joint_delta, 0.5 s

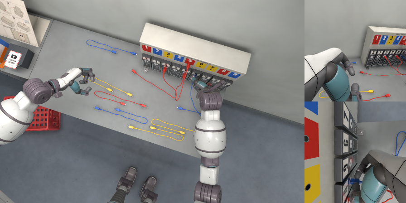R joints 44 12 -29 79 33 -79 140, 833 -7 132, 49 76 -43, -1 -49 -87, 6, tips 23 39 132, 27 75 137, 9 56 79. L joints -11 70 14 114 82 -48 39, 553 434 266, 7 -60 -80, -98 -20 7, 13, tips 24 -34 134, 26 -82 135, 9 -54 93. Torso joints 567. Base. Camera 463 57 1286, 14 7 -99, 43 -90 -1

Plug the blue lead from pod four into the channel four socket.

R492559484612549418438507t501496501i499508499m500498513 L501501500500500500501501t500500500i500500500m500500500 B500500500
